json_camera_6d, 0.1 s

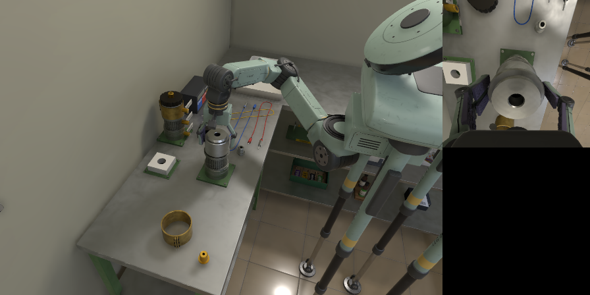R -15 -21 1024, -2 75 66, 97 17 -16, 95. Base. Camera 822, 3 -75 -66
{"arm": {"position": [-0.015, -0.021, 1.024], "rotation": [0.231, -0.641, 0.732, 0.973, 0.170, -0.157], "gripper": 0.095}, "base": [0.000, 0.000, 0.000]}

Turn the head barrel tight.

{"arm": {"position": [-0.015, -0.021, 1.024], "rotation": [0.128, -0.655, 0.744, 0.992, 0.102, -0.080], "gripper": 0.055}, "base": [0.000, 0.000, 0.000]}
